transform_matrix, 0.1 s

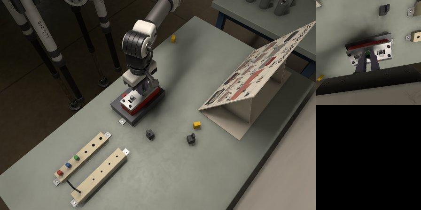R 653 -88 127, 0 0 -100, -1 -100 0, 12. Base. Camera 1019 -389 823, -35 36 -87, 74 67 -2
matrix: 1.000 -0.006 -0.001 0.653 -0.006 -1.000 -0.005 -0.088 -0.001 0.005 -1.000 0.127; gripper: 0.012
base: 0.000 0.000 0.000

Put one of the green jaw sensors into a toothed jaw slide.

matrix: 1.000 -0.006 -0.001 0.653 -0.006 -1.000 -0.005 -0.088 -0.001 0.005 -1.000 0.121; gripper: 0.000
